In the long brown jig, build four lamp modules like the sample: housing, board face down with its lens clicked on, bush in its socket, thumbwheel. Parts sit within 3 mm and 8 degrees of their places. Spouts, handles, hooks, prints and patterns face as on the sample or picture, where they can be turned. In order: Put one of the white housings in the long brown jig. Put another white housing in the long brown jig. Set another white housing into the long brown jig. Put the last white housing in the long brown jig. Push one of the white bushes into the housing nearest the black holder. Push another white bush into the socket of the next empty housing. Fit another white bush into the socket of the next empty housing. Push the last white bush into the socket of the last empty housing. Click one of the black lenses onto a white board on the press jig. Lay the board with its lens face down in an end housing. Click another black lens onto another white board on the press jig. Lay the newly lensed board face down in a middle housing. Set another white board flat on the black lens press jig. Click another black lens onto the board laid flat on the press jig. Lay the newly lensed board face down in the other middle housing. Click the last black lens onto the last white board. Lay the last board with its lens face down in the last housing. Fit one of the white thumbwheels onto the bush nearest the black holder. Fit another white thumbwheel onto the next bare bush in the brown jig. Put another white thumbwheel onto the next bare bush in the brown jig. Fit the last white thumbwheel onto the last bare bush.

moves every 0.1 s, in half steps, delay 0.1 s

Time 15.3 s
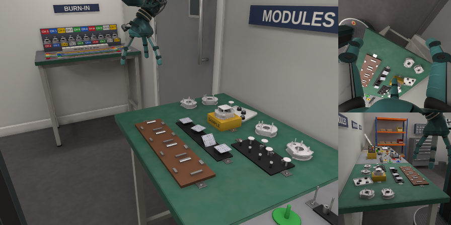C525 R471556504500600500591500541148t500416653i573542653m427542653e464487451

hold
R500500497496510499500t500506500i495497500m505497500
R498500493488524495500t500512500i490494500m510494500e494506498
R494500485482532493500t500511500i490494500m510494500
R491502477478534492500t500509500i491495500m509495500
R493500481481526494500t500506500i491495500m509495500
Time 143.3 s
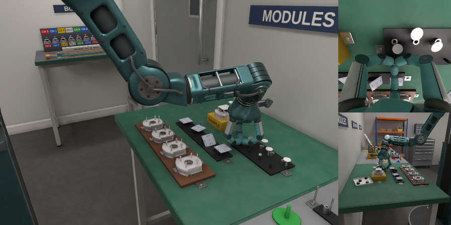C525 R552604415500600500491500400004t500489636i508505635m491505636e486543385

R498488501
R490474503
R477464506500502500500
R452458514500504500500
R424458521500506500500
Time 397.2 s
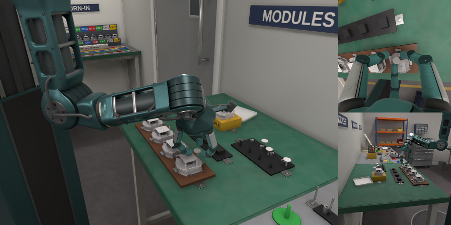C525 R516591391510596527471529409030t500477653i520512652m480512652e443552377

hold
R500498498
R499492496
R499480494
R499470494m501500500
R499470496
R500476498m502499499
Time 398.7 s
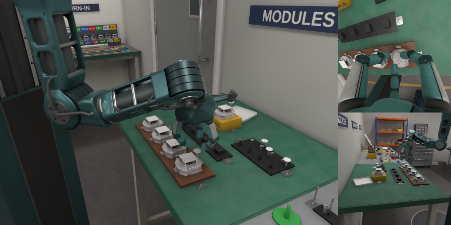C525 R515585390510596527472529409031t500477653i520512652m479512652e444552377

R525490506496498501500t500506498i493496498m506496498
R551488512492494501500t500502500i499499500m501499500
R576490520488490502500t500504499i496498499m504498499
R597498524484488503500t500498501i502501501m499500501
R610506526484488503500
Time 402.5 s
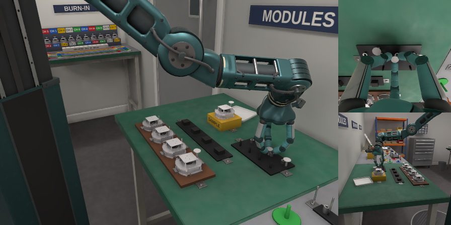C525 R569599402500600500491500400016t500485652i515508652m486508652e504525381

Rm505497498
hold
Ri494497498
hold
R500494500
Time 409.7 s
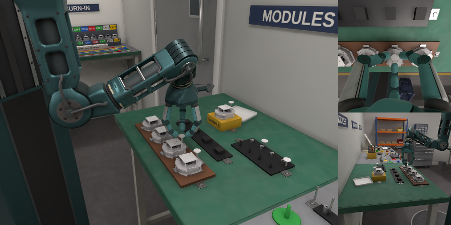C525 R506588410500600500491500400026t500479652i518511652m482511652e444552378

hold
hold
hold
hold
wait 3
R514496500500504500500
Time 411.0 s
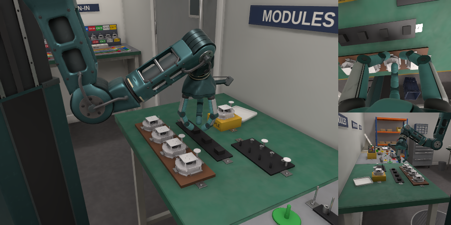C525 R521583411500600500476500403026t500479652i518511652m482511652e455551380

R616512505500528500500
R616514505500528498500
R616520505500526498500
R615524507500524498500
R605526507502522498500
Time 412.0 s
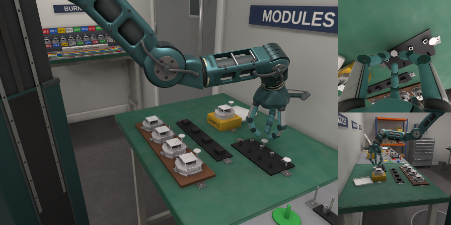C525 R570593413499600500442500419026t500479652i518511652m482511652e494533387

hold
hold
hold
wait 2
R500506500
R500514500
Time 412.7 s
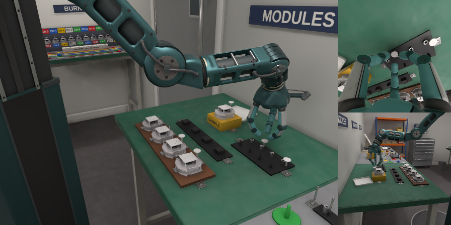C525 R570593413500600500442500418026t500479652i518511652m482511652e495533387

R500522500
R500526500
R502520500
R500512500
R500506500
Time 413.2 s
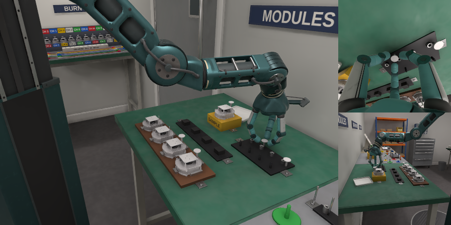C525 R570598414500600500442500419026t500479652i518511652m482511652e495532387

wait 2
Rt500502500i498499500m502499500
Rt500504500i496498500m504497500
Rt500504500i496498500
Rt500504500i496497500m505497500
Rt500501500i498499499m502499499
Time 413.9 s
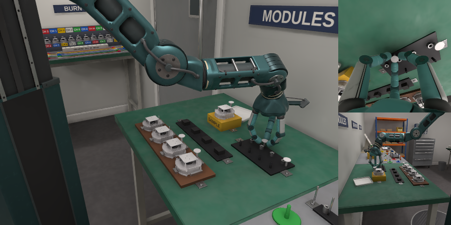C525 R570599414500600500442500418018t500483652i515509653m485509653e495532387

Rt500503498i494497497m506497497
hold
Rt500505498
hold
Rt500504499
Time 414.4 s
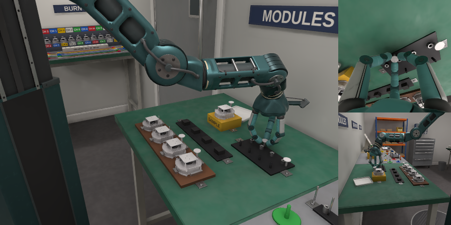C525 R570599414500600500442500418016t500484652i514508652m486508652e495532387

Rm506497498
hold
R500496500
R498488500
R490476502500498500500
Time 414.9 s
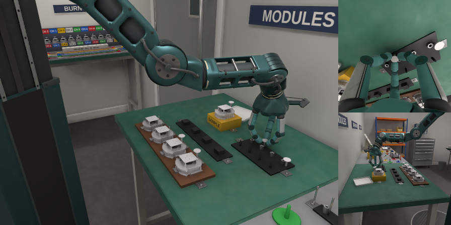C525 R570598414500600500442500418016t500484652i514508652m486508653e495532387

R475464506500496500500
R447458513500494500500
R420460517500490502500
R396468523500486502500
R385474527500482500500
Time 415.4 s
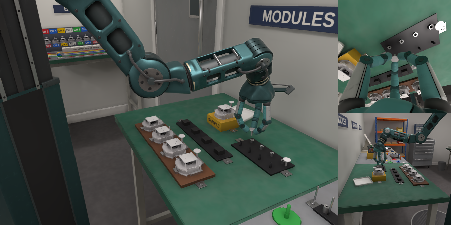C525 R557589416500600500447501415016t500484652i514508652m486508653e486539387

R381480528498480500500
R379482526498478502500
R379486526500476502500
R379490528500474502500
R377494528500470502500
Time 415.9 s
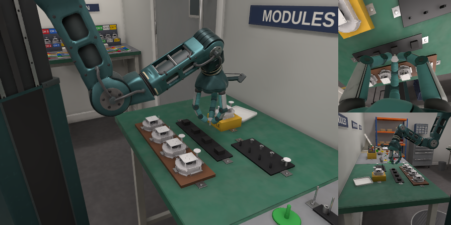C525 R526584423501600500465500406016t500484652i514508652m486508653e463549385

R379498528500468502500
R394508524500472502500
R416516520500476502500
R449520512500484502500
R477518506500492502500
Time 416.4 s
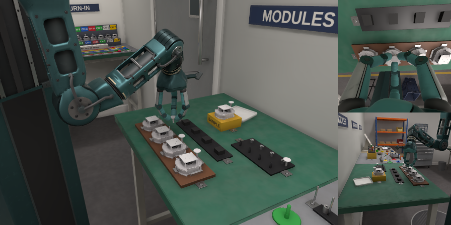C525 R499585430501600500489500401016t500484652i514508652m486508653e445552380

R492512501
hold
hold
hold
hold
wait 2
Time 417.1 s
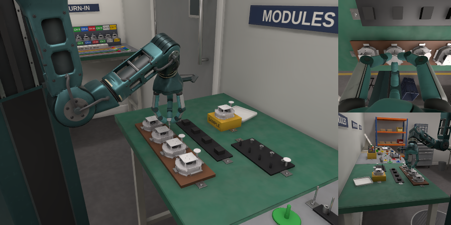C525 R497587430500600500490500400016t500484652i514508652m486508653e443552379

R500502502
R501504504
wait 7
R500502498
hold
Ri496496498m506496496
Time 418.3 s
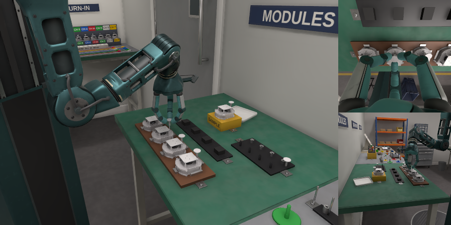C525 R497588430500600500490500400016t500484652i514508652m486508653e443552379

R500502500
hold
R500502500
R500502500
Ri496496498m505497498
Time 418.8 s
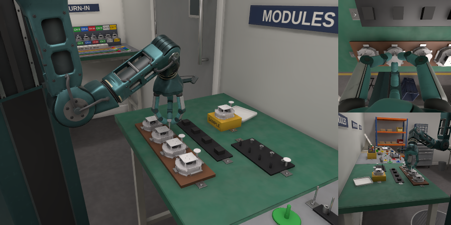C525 R497588430500600500490500400015t500484652i514508652m487508652e443552378

Ri496496498
Ri496496498
Ri496496498
Ri496496498
Ri496496498
Ri496496498
Ri496496498
R500504500i495496498
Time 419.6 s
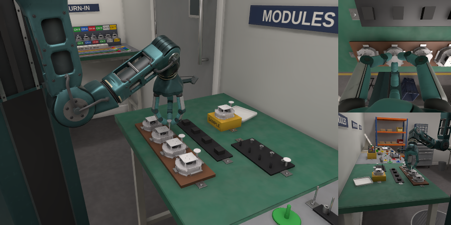C525 R497589430500600500490500400016t500484652i515508652m486508652e443552378

R500508500i495496498
R500510500i495496498
R500510500t500504498i496496497
Ri496496497
Ri496496497
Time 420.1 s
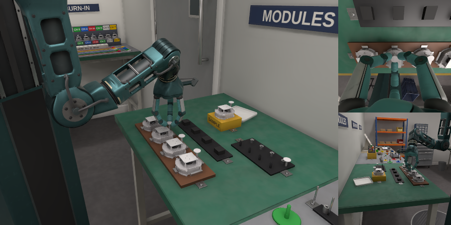C525 R497591430500600500490500400015t500484652i514508652m486508652e442552378

R500500500i496496498
Ri496496498
Rt500503499i497497499m504498498
Rt500501500i499499500m501499500
Rt500499500i500500499m499500500
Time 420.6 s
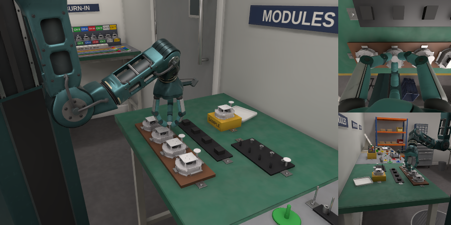C525 R497591430500600500490500400016t500484652i515509652m486508652e442552378

Rt500499500i501500500m499501500
Rt500498500i502501500m498501500
Rt500497500i502501500m498501500
Ri502501500
Rm498501500
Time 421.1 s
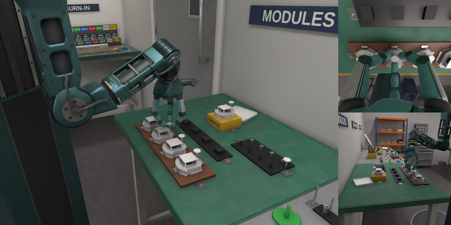C525 R497591430500600500490500400021t500481652i517510652m484509653e442552378

R500498500t500499500m498501500
R500488500
R500476500t500499500
R500470500i501500500
R500470500
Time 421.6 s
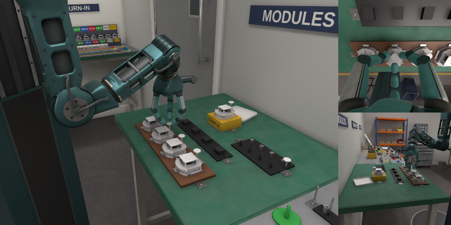C525 R497588430500600500490500400025t500479652i518510652m482510653e443552378

R500482500
hold
hold
hold
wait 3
R513498492500504500500
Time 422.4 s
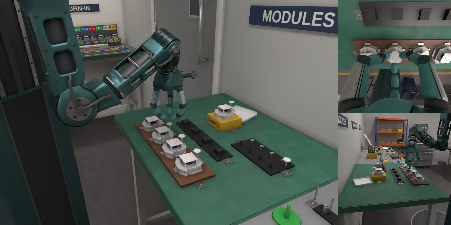C525 R497584430500600500490500400025t500479652i518511652m482510653e444552379

R530496483500510500500
R558496470500518500500
R581496460500524500500
R597498450500526500500
R603502447500526500500
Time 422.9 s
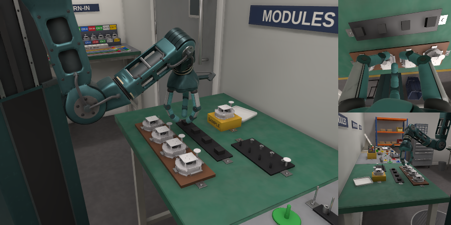C525 R511584423500600501476500403025t500479652i518511652m482510653e449552381

R604504444498526500500
R604506444498524498500
R607508446500522498500
R605510446500518498500
R605512446500516498500
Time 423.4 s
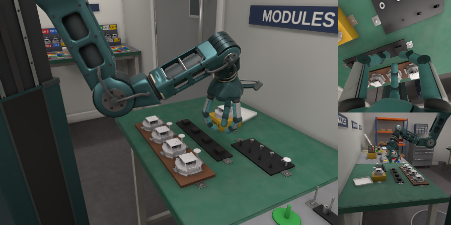C525 R538585409499600501456500410025t500479652i518511652m482510653e467548382

R605516446500516498500
R603518447500514498500
R601518447498510498500
R593520452498508498500
R580520458500508498500
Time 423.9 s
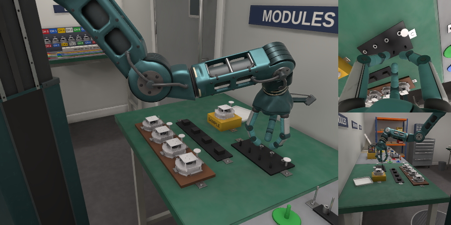C525 R566590394499600500445499416025t500479652i518511652m482510653e488538379

R554518471
R532512485500502498500
R513506494
hold
hold
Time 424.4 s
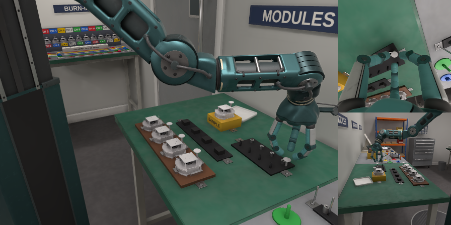C525 R576593389500600500442500418025t500479652i518511652m482510653e501528376

hold
hold
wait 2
R500506500
R500514500
R500520500
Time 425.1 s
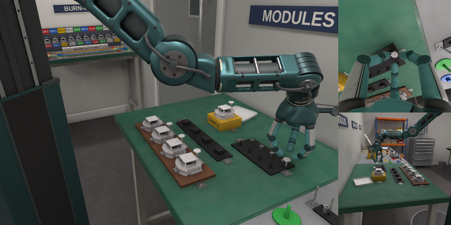C525 R576594389500600500442500418025t500479652i518511652m482510653e501528376

R500524500
R500520500
R500514500
hold
hold
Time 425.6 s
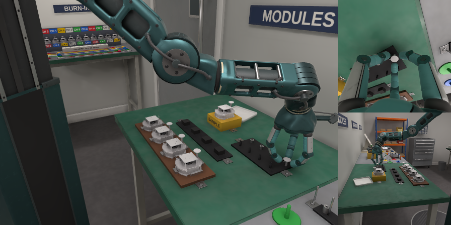C525 R576599389500600500442500418025t500479652i518511652m482510653e502527376

hold
Rt500504500i496497500m505497500
hold
Rt500504500i496497500m505497500
Ri499499499m501499499
Rt500503499i496497498m505497498
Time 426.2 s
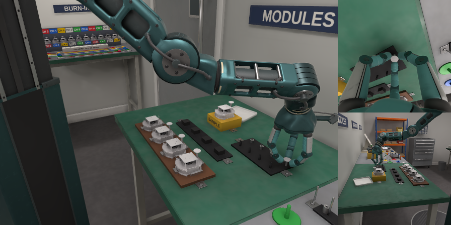C525 R576599389500600500442500418018t500482652i515509653m486508653e502527376

Rt500503498i494497497m506497497
Rt500504498m506496497
hold
hold
R500496500
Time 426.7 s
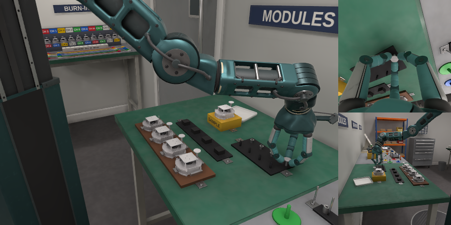C525 R576599389500600500442500418016t500483652i514508652m487508652e502527376

R500488502
R496476503
R491468508
R471464519
R449466535500498500500
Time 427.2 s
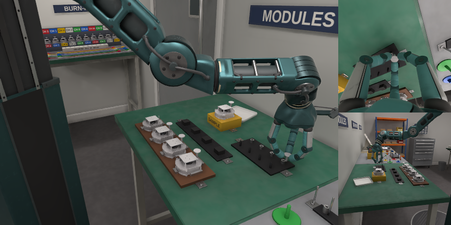C525 R575595390500600500442500418016t500483652i514508652m487508652e500529376

R423472551500496500500
R409478564500494502500
R402484569500492502500
R400486569500490502500
R400486569500488502500
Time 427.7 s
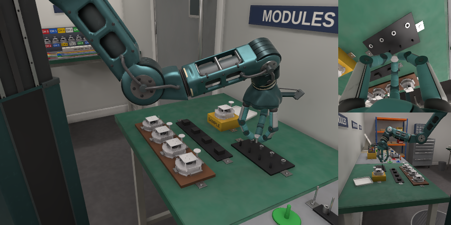C525 R556588403500600500446500416016t500483652i514508652m487508652e482542382

R402488569500486500500
R400490569500486500500
R400490569500484502500
R400492569500482502500
R402494571500480502500
